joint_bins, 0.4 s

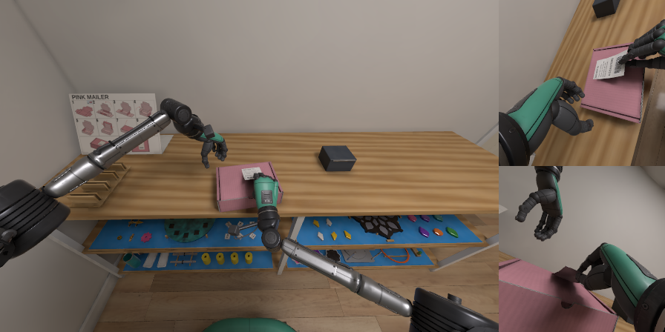R joints 26 28 -64 100 105 57 -70, 537 -22 113, 89 15 -44, 45 -4 89, 0, tips 15 42 123, 17 53 125, 7 45 63, -10 43 56, -22 42 51. L joints 68 37 -58 86 66 -74 2, 577 125 163, -10 9 -99, -77 63 13, 51, tips 15 -14 124, 21 -80 125, 4 -80 125, -12 -81 121, -28 -83 110. Torso joints 285. Base. Head 0 37. Camera 123 0 547, 74 0 -67, 0 -100 0

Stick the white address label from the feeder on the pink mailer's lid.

127 127 125 123 118 131 137 1 128 128 128 128 128 128 128 128 128 128 128 128 128 128 128 128 128 128 128 128 128 128 138 128 128 128 128 128 128 128 128 128 128 128 128 128 128 128 128 128 128 128 128 128
